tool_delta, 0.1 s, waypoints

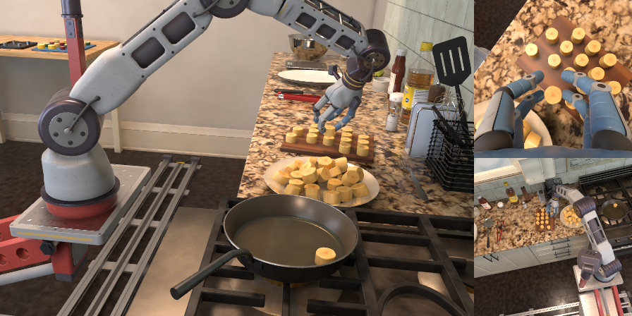R 263 388 1157, -23 86 44, 89 0 46, 26, tips 18 -21 147, 18 21 146, -18 22 147, -18 -22 147. Base. Camera 1398, 1 40 92, 100 -3 0

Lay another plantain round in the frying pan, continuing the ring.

R470458446499500501501t500500500i500500500m500497500r500504499 B500500500
